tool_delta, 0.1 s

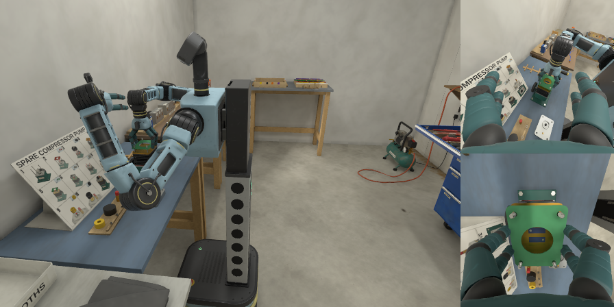R -407 495 1187, 0 100 0, 99 0 -12, 76, tips 18 -46 131, 19 46 131, -19 46 131, -19 -46 131. L -439 247 930, -22 36 91, 94 -16 30, 112, tips 19 66 131, 19 -66 131, -19 -66 131, -19 66 131. Base. Camera 667, 0 42 91, 100 0 0

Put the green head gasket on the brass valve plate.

R500500503500500500485t500511500i500482500m500482500r500519500 L500500500500500500500 B500500500
